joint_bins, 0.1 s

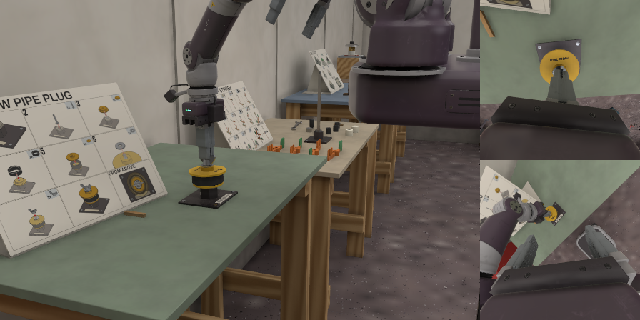R joints -4 -19 7 143 0 23 -136, 333 -169 397, 43 3 -90, -57 -76 -30, 94. L joints -31 68 8 59 1 46 -166, 505 -79 111, -3 0 -100, -27 -96 1, 3. Torso joints 866. Base. Camera -20 970 395, 37 -89 -25, -92 -38 -1

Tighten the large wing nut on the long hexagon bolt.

128 128 128 128 128 128 128 255 128 127 129 129 129 127 130 112 128 128 128 128
